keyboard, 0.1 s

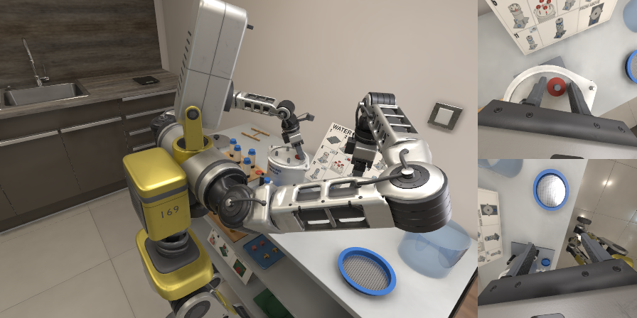R 330 415 582, 0 100 0, -44 0 -90, 88. L 271 547 939, 41 91 1, 2 0 -100, 43. Base. Camera 767, 1 53 85, 100 -3 0

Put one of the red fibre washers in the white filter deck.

L> a3 r14 w2
